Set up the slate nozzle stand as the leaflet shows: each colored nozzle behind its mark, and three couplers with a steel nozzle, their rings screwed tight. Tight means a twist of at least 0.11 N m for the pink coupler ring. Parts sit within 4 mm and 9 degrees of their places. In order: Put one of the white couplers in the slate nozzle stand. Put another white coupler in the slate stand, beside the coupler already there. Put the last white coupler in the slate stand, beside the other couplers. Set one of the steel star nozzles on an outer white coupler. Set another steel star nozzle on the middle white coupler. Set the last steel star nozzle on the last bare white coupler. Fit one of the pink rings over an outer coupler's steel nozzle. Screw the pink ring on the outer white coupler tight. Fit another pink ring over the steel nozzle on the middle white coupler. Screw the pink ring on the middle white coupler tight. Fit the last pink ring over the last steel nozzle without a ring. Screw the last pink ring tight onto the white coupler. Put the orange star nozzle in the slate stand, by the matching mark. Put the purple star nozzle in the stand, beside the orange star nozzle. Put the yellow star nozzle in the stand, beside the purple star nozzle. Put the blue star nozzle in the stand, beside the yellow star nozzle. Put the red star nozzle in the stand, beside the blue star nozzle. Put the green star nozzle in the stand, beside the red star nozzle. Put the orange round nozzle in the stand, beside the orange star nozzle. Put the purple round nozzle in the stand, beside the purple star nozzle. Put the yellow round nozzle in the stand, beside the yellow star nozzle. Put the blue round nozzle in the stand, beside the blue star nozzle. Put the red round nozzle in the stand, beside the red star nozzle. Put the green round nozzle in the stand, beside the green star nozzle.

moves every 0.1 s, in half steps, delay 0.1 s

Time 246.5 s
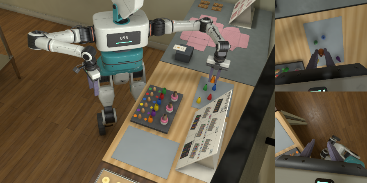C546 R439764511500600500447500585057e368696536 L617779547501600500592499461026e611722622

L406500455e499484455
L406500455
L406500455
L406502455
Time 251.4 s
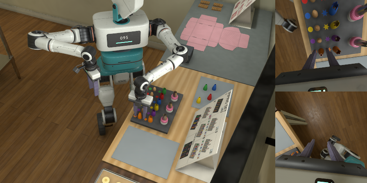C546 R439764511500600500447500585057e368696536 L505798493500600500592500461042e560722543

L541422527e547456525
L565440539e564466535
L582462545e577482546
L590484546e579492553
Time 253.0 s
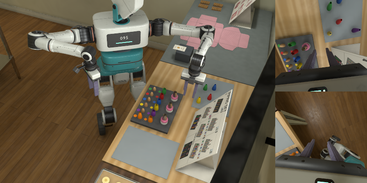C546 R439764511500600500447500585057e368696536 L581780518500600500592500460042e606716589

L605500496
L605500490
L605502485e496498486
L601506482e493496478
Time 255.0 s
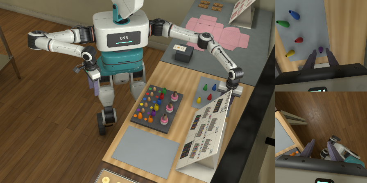C546 R439764511500600500447500585057e368696536 L633799512500600500592500461042e603725580

L498520499
L500508500
hold
hold
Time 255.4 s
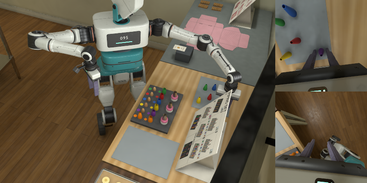C546 R439764511500600500447500585057e368696536 L632805512500600500592500461042e603727580

L500500500
L500500500500500500460
L500500500500500500460
L500500500500500500460
L500500500500500500465
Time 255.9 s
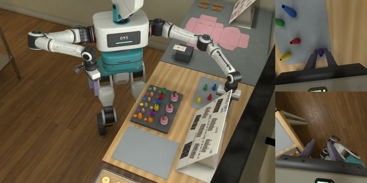C546 R439764511500600500447500585057e368696536 L633805512500600500592500461026e603727580

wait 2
L500496500
L498478499
L496456501
Re500500500 L484430505e511466518
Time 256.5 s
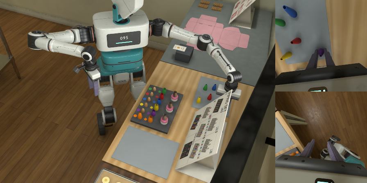C546 R439764511500600500447500585057e368696536 L633803512500600500592500461026e603726581

L467414510e512458525
L442418514
L424434518
L409456517
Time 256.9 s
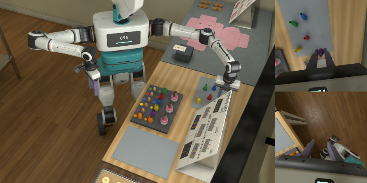C546 R439764511500600500447500585057e368696536 L625786514501600499592499461026e606719587

L399474516
L394488514
L392498511e501494504
L391502509
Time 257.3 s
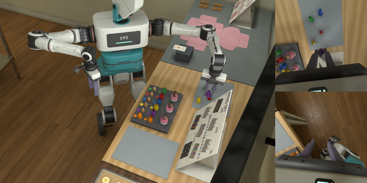C546 R439764511500600500447500585057e368696536 L603779517501600499592499461026e607717592

L391502505
L390502500
L391502496
L392500494e478490452
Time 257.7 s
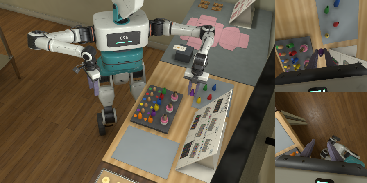C546 R439764511500600500447500585057e368696536 L582779519501600500592499461026e606716588

L393500491e472486446
L395500487e466488440
L393500484e459490435
L394502482
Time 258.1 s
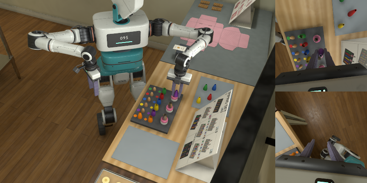C546 R439764511500600500447500585057e368696536 L555779516500600500592500461026e600714576

L395502479
L397502473
L398504471e430492433
L402516470
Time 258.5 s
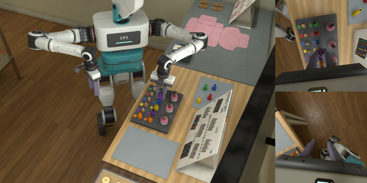C546 R439764511500600500447500585057e368696536 L532779512500600500592500461026e588713561

L413526470
L434538475
L457542483
L478538490
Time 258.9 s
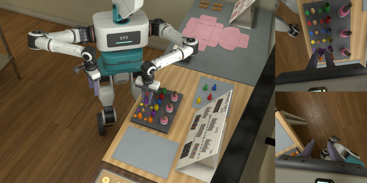C546 R439764511500600500447500585057e368696536 L513785505500600501592500461026e573714549

L491530495
L496520499
L500512500
hold
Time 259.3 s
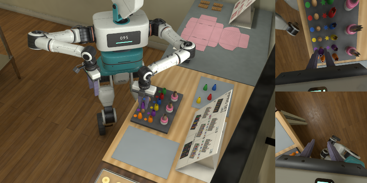C546 R439764511500600500447500585057e368696536 L509791504500600500592500461026e570718548

hold
hold
L500516500
L499530502
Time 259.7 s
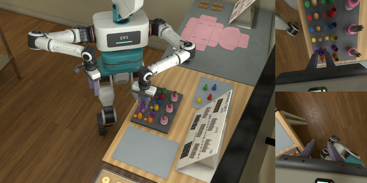C546 R439764511500600500447500585057e368696536 L510792504500600500592500461026e571718548

L499532502
L500526500e498502499
L500522500e498500499
L500514500e500506500
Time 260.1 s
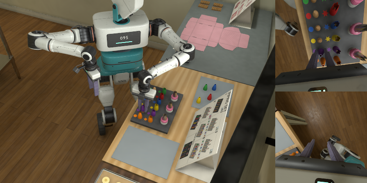C546 R439764511500600500447500585057e368696536 L509798504500600500592500461026e570721547

L502508501e502506501
hold
L500500500501500498500
hold
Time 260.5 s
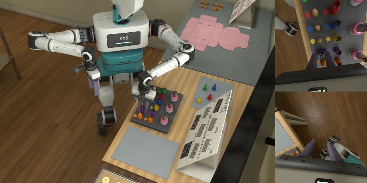C546 R439764511500600500447500585057e368697536 L509801504499600500592500461026e570722547

hold
L500502500500500500516
hold
hold
hold
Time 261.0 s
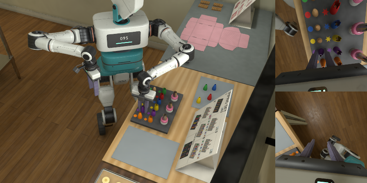C546 R439764511500600500447500585057e368697536 L509801504500600500592500461026e570722547

hold
hold
L500498500
L500482500
L502460501
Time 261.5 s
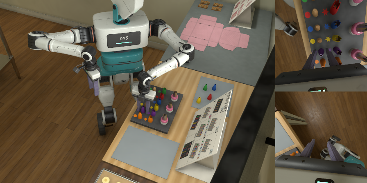C546 R439764511500600500447500585057e368697536 L510801504500600500592500461042e570722547

L509434503
L523416506
L550426513
L576450520e558474541
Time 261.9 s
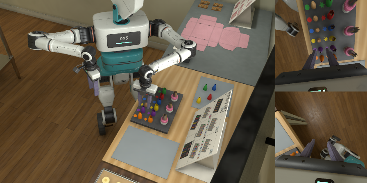C546 R439764511500600500447500585057e368697536 L512787505500600500592500461042e572716549

L591474523e565486550
L597490525e567498557
L599500526e565504563
L600500524
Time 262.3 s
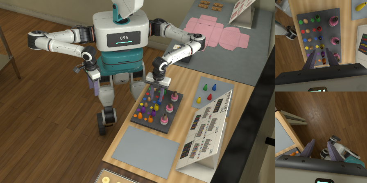C546 R439764511500600500447500585057e368696536 L531780510500600500592500461042e587712560

L599500526
L599500526
L599500526
L599500526
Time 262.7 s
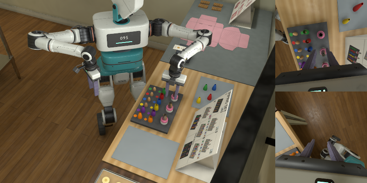C546 R439764511500600500447500585057e368696536 L554780516500600500592500461042e599714575

L599500526e531504564
L599500526e525500562
L597504525
L597508525
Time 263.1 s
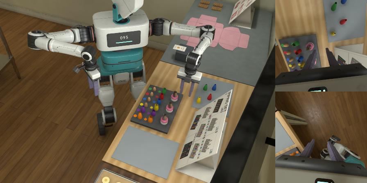C546 R439764511500600500447500585057e368696536 L573780521500600500592500461042e607716590

L591520523
L580534519
L555540513
L529540508
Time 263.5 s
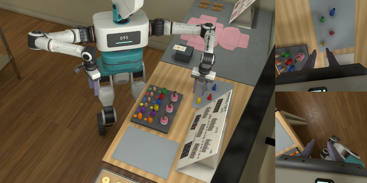C546 R439764511500600500447500585057e368696536 L594783526500600500592500461042e610719600

L511530504
L503518499
hold
L500502500
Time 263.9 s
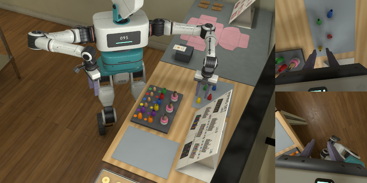C546 R439764511500600500447500585057e368696536 L600791528500600500592500461042e610721602

hold
hold
L496520501
L493542502499502502500
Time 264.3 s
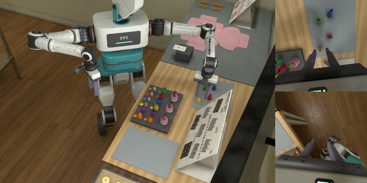C546 R439764511500600500447500585057e368696536 L600792528501600500592499461042e610721602

L495554502
L497552501500500500500e501508496
L498538499e499504496
L499520497e501500496
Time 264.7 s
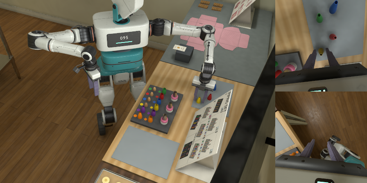C546 R439764511500600500447500585057e368696536 L599803528500600500592500461042e610723601

L500508500
L500502500
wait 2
L500500500500500500460
L500500500500500500460
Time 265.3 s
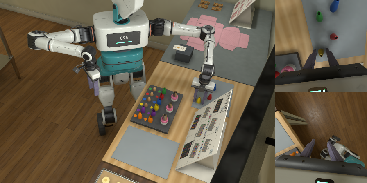C546 R439764511500600500447500585057e368696536 L599805528500600500592500461042e610724601

L500500500500500500460
L500500500500500500463
hold
hold
L500490500
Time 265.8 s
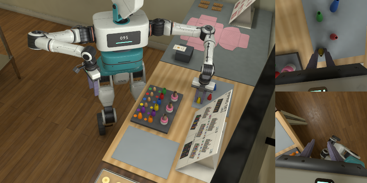C546 R439764511500600500447500585057e368696536 L599805528500600500592500461027e610724601

L498470499
L490444499
L477422498
L460416495
